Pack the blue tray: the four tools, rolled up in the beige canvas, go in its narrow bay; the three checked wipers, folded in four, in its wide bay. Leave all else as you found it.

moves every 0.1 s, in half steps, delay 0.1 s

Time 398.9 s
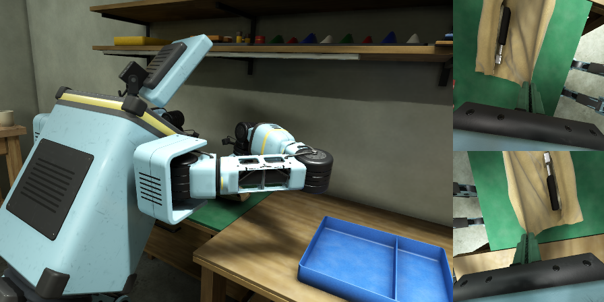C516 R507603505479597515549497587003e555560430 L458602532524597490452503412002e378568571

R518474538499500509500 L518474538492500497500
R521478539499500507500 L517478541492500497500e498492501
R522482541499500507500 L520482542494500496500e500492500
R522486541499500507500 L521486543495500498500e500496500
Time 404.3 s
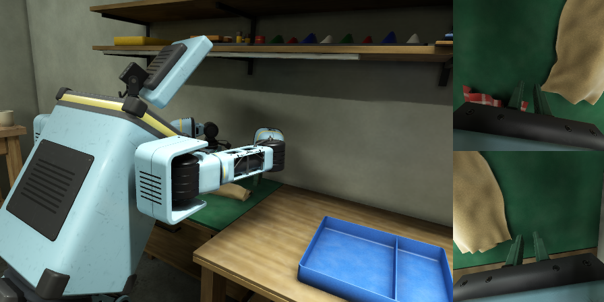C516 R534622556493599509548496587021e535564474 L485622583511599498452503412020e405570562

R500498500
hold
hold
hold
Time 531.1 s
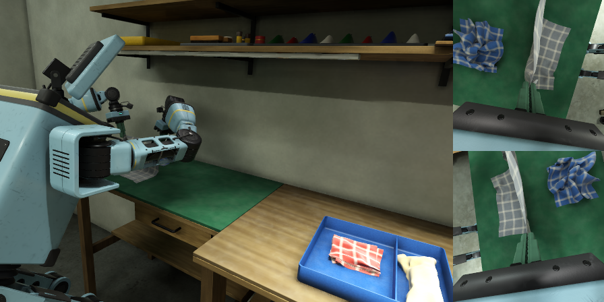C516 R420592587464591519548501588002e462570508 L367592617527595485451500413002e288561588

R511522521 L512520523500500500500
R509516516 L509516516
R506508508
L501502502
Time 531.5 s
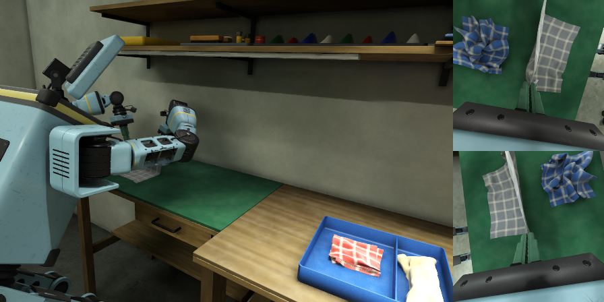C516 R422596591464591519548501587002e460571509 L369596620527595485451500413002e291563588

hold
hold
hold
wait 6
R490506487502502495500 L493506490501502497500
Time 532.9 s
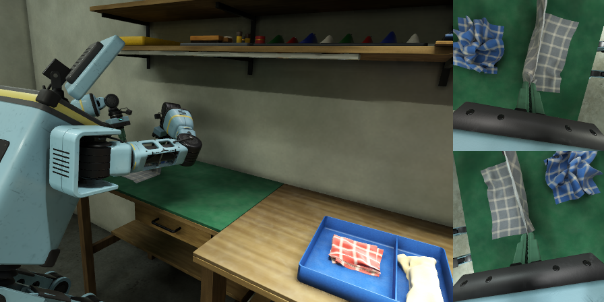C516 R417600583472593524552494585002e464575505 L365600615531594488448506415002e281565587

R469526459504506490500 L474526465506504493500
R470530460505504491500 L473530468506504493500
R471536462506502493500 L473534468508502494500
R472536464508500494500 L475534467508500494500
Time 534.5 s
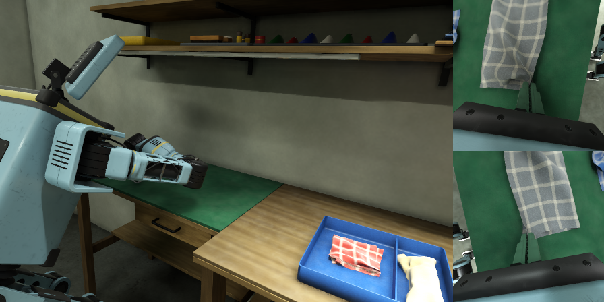C516 R399627560486589544552469580002e470591494 L348627593546589504448531420002e248576571

L500500500
L500500500502500499500
R500500500500500500515 L499500498502500499506
R502502495500500500506 L498502494
R502502488501500502508 L498504490501500502507
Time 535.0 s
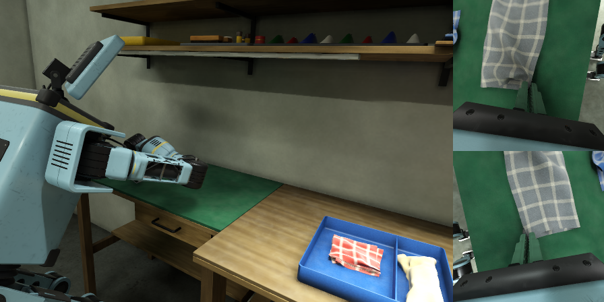C516 R399627559486589543552469580017e471591493 L348627592546588505449531420006e248576571

R497500484 L495500487
R496498484500500500508 L492498486500500500503
R494496485 L488496488e488488492
R492494486 L489494489
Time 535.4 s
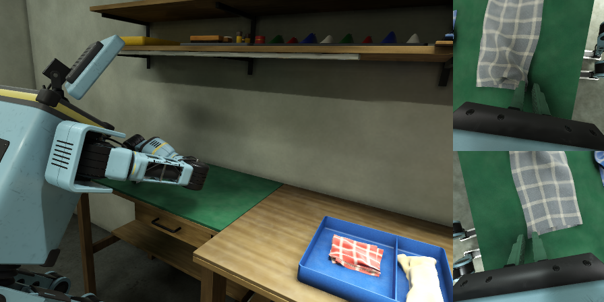C516 R398627556485589544552469580016e471591492 L346627589546589505448531420016e246575570

R494494485 L490494487
R494492485500500500504 L490494487501500502504
R493482490494500500500 L492482491496500506500
R496470495488502503500 L496468495493500509500
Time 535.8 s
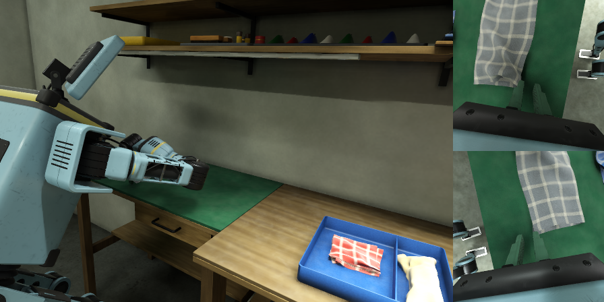C516 R397624553485589542552471580020e471590493 L344624587544590504448530420020e244573569

R497464497486502504500 L498464496492498512500
R497462497486500504500 L498464496490498513500
R496470495486500504500 L498470496491500510500
R498478496490502502503 L499478498494500507503
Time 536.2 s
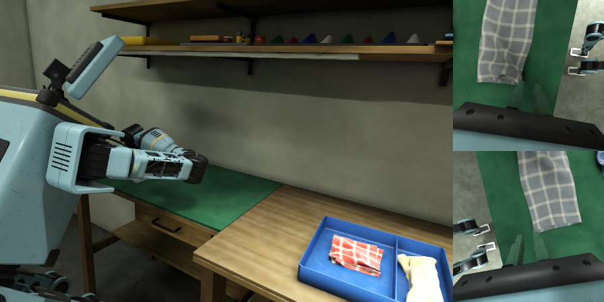C516 R396616552483593533553481582020e470585496 L344616586537593499447520418020e248571572

R499488498 L499488498497500503500
hold
hold
hold
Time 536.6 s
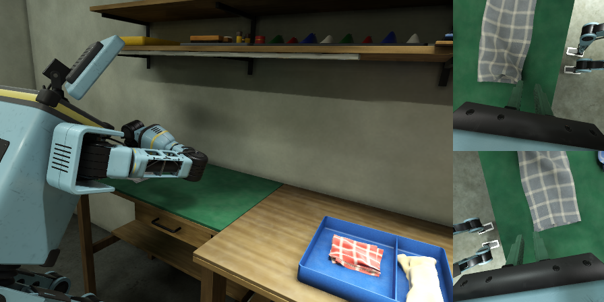C516 R396615552483593531554482582020e470584497 L343615585535594498446518418023e249571572

hold
hold
hold
R501500502498506501500 L510500502501506502500
R502500504496514502500 L521500504500512504500
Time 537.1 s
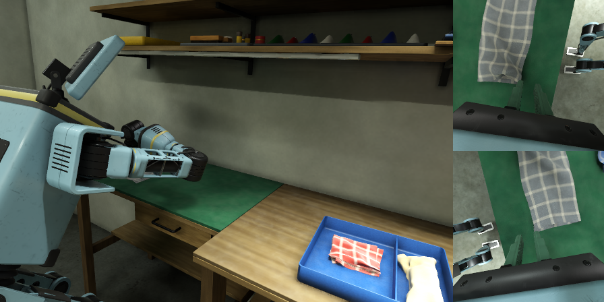C516 R396615552483594531555483581023e470584497 L344615586535594497445518419023e250571573

R502502504494520500500 L535498505500520506500
R503502503492526501503 L541496504501524508503
R504500505491530504500 L545496505499526509500
R502498506491530504505 L548496506499530509500
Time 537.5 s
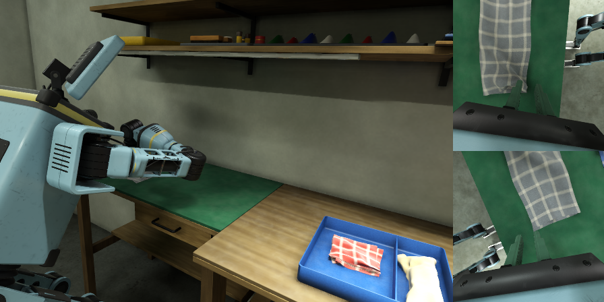C516 R397615553487595528570488570026e468585499 L353614587528596492431514429026e262572580

R502500504492530501500 L551496507501530508500e571492529
R502500504492530501500 L549496508501528508500
R502502504491532504500 L548496506500530511500
R502502504491532504503 L548496506500530511503
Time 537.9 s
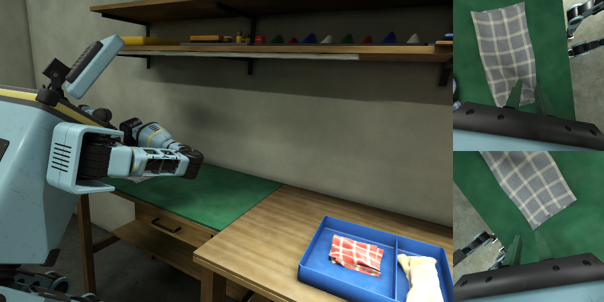C516 R397615554492597524585494552028e465584502 L364613588518597486415508448026e278570586

R502502504492530501500e490492513 L548498506501528508500
R502502504492530501500 L547500504501528508500
R502502504492532501500 L547500504501530508500
R502502504491532504500e494494507 L549500503501530508500
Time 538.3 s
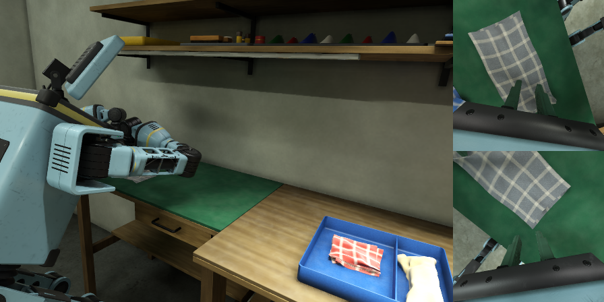C516 R397616555496598519595498530031e463584505 L374613589508598483405502468029e294570588

R502504504493530505500 L550504501503530507500
R502506506495530504503 L549506499506530504500
R500506506495530504500e492496508 L549508499507532501500
R500506506495530504500e498488505 L550510496505532502503
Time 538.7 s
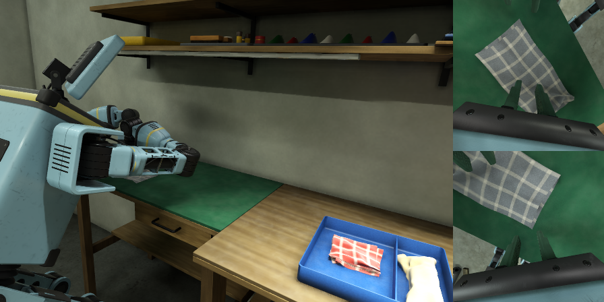C516 R398617556496599515600503507034e462583506 L386614589500599486400499492029e310569587

R500506506495530504500 L552510493505532502500
R500508504495530504500 L552512495507532501500e559492486
R500510504495532504500 L550514494507530501500e558492484
R500508504495532504500 L550512494507530501500
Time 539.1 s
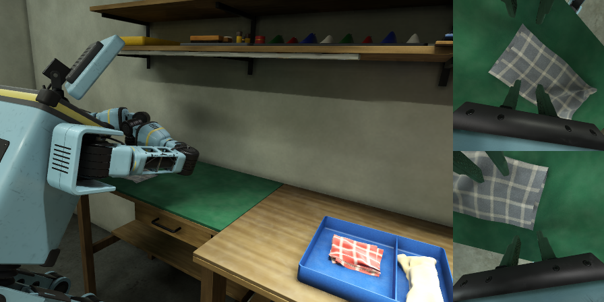C516 R398618557496599512598506483034e460583506 L397617588495599490401497516032e323568584

R500508506495530504500 L550512494505530502500
R500508506495528504500 L549512492505530502500
R500508504495524504500 L543512495505528502500
R499506503496522502503 L537510495504524500500
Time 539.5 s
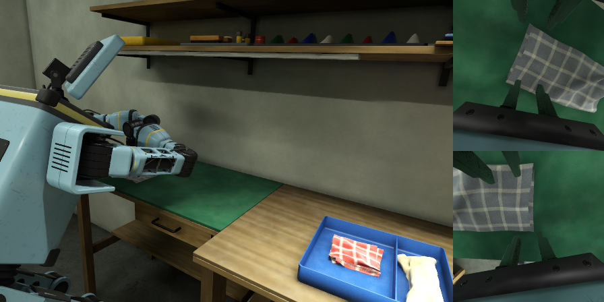C516 R398620558495600509592508462034e459585507 L408620586492600496408494538032e336568579

R499506503496518502500 L531508496504518500500
R500504504497516503500 L526506495504516500500
R501504502499512503500 L521504498503512501500
R500502500500508500500 L514504498502508499500
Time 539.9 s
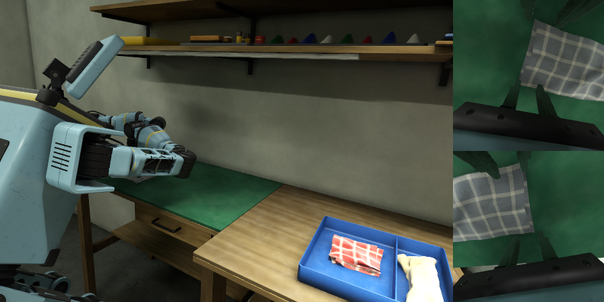C516 R398621559495600507586508450037e458587507 L413621586490600499413492549032e342568575

R498502501500504500500 L508502499500506500500
L502502499500502500500
R500500500 L500500500
hold
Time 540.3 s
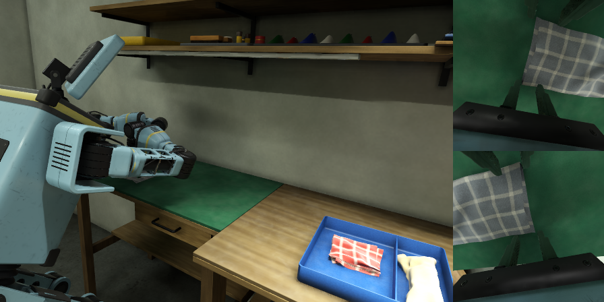C516 R397621559495600507586508449037e458587507 L414621585491600500414492551032e343568574

R500502500 L500502500
R500514500 L500514500
R499528498 L500526500
R499530498e503508497 L500528500
R499524498499502498500 L500524500
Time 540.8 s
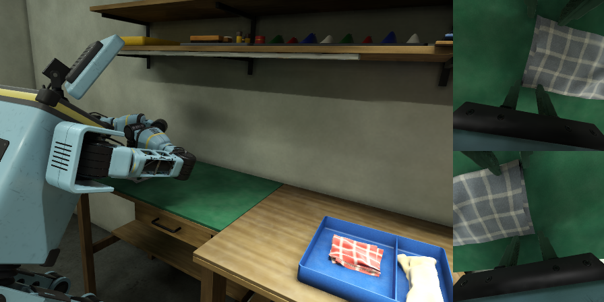C516 R397625559495600507586508449037e458589507 L414625585491600500414492551032e343571574

R501512497 L500514500
R500502500500500500500 L500504500
R500500500
hold
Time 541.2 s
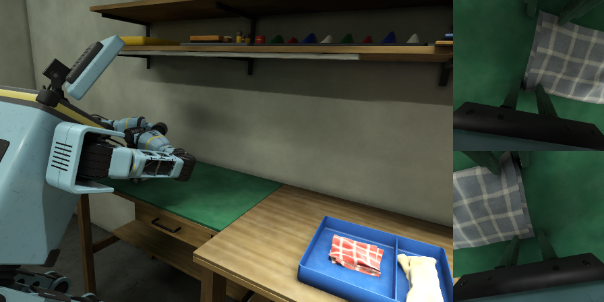C516 R397628558495600507585507448037e458589507 L414628585491600500414492551032e343572574

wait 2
R500502500 L500502500
R500506500 L500504500
R500508500 L500506500
R500506500
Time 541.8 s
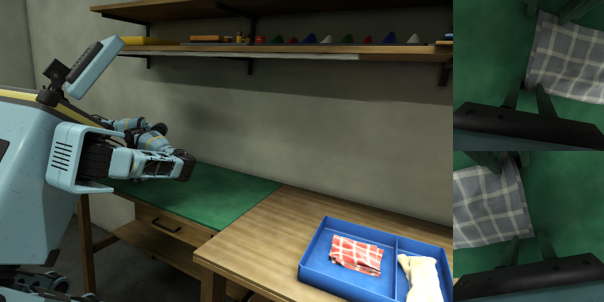C516 R397629558495600507585508448037e458590506 L414628585491600500414492551032e343572574

R501506502 L500502500
R501508502 L500502500
L500506500
R500506500 L500508500
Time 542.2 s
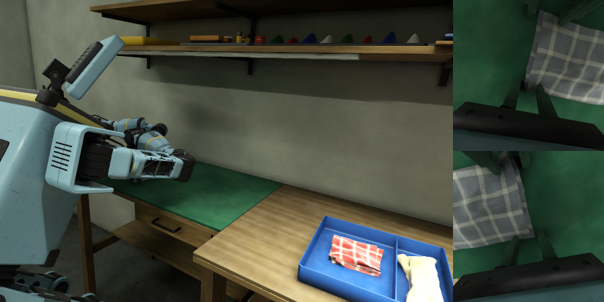C516 R397629558496600507585507448037e458590506 L414629585491600500414492551032e343572574

L500508500
hold
hold
R499506503501500502490 L499508503499500503493
R495506504 L495508504
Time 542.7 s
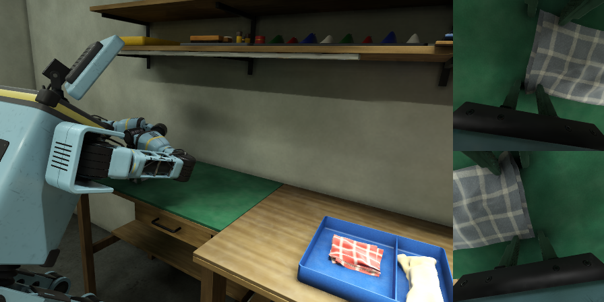C516 R397629558496600507585507448037e458590506 L414629585491600500414493551030e343573574

R490508507501500502485 L490508507501500502491
R488506507 L488508507
R488506507500500500491 L487506510501500502491
R488506507 L487508510
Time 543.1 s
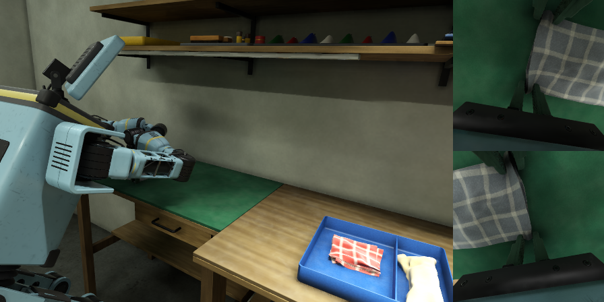C516 R396629559496600507585507448011e457590508 L414629586491600500415493552011e342573575

R490506507501500502495 L489508509499498503495
R490506507 L490508507499498503495
R491506504 L490508507500500500500
hold
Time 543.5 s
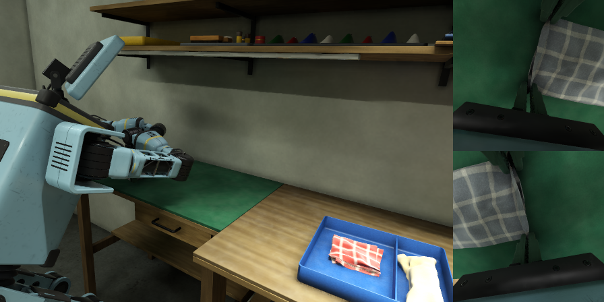C516 R395629560495600507585508448004e456590508 L412629586491600499415493551008e340573576

L494506507
hold
hold
R494500502 L495500504
R494494502 L493494505
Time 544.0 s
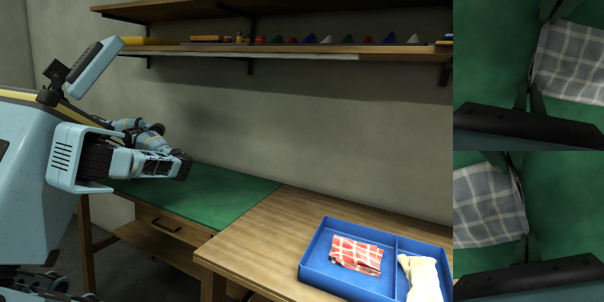C516 R394629560495600507585508448004e455590509 L412629587491600499415493552008e340573576

R494488502 L494488507
R496482500 L497482503
R498480501 L498480501
R496478502 L498478501
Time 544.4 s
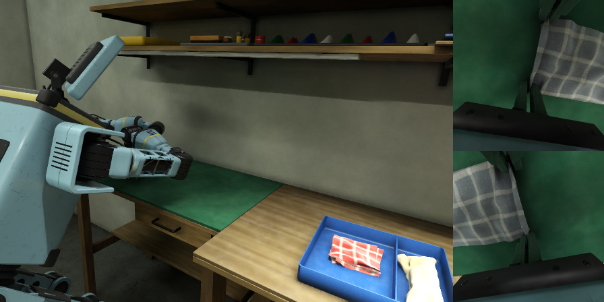C516 R393626561495600507585508448004e455588510 L410626588491600499415492551007e339571577

R496476502e499478507 L496476502
R496476502e500474506 L496476502
R498484501e500482504 L498484501
R500496500
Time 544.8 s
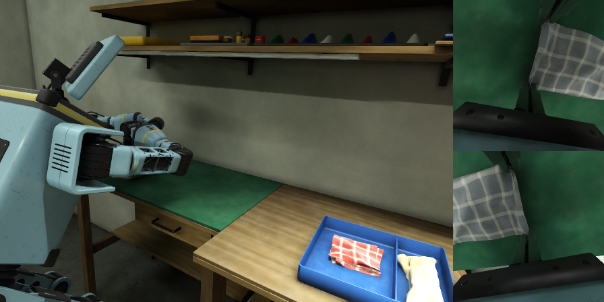C516 R392621561495600507585508448004e455584511 L410621588491600500415492551003e339569577

hold
hold
R500484500503494497500 L494486502496494502500
R503468501507488495500 L487468505492486501500
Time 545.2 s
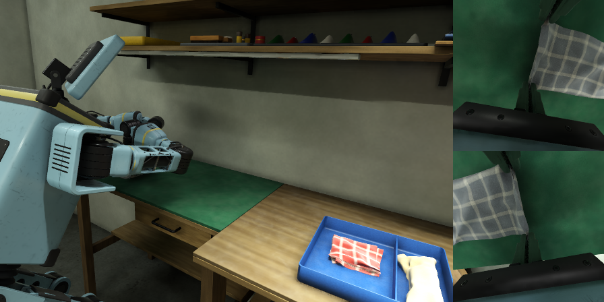C516 R393620561495600507586508449004e455583511 L410620588491600499414492551003e339568577

R503450501512482493500e509446505 L480450509487480501500
R503440501513476490500e512432503 L475442508485476500500
R503434501513474490500e509440501 L473434509483474501500
R503432501515474489500 L472432510481472501500
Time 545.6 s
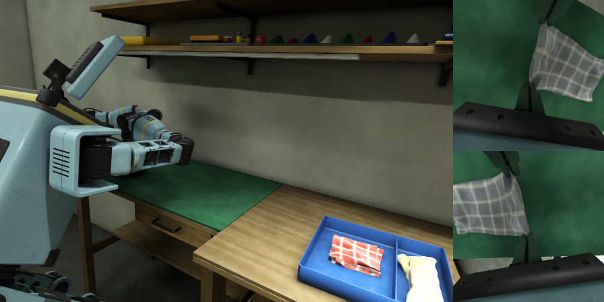C516 R393609561500599516593506463004e457571512 L405609590491599488407497537003e335564579

R506430500515474489500 L473430507481472501500e479458507
R510434498515474489500e513446490 L473432503483472501500e479450507
R512438497516472491500e520440481 L477436497483472501500e473458507
R514444496516472496500e525456476 L481444491485472500500e473468509
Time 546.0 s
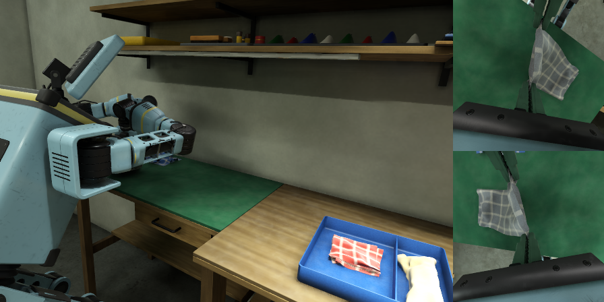C516 R395594561503596528599501483004e460559509 L399594591495596473401500517003e330555581

R513450495513470499500 L485450489487470499500e471482508
R515454494514470503500 L486456488486470497500e467490510
R517458493512470503500 L487460486486470497500e467492510
R516460491512470503500 L491460484486470497500e466490508
